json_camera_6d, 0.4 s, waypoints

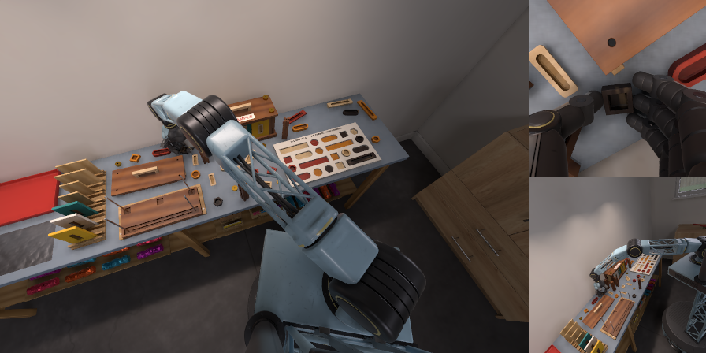R -409 -142 1128, 0 48 87, -93 -33 18, 36, tips 0 -30 176, 30 26 177, 0 29 178, -30 24 178. Base. Camera 1722, 0 -49 -87
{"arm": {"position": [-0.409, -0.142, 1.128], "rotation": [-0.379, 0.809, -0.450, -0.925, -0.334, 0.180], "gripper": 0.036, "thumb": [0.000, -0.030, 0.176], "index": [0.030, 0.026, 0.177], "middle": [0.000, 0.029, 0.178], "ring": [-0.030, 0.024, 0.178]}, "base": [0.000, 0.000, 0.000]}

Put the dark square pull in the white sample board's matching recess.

{"arm": {"position": [-0.408, -0.166, 1.084], "rotation": [-0.377, 0.809, -0.450, -0.926, -0.332, 0.179], "gripper": 0.021, "thumb": [0.000, -0.025, 0.175], "index": [0.030, 0.023, 0.178], "middle": [0.000, 0.022, 0.177], "ring": [-0.030, 0.021, 0.177]}, "base": [0.000, 0.000, 0.000]}
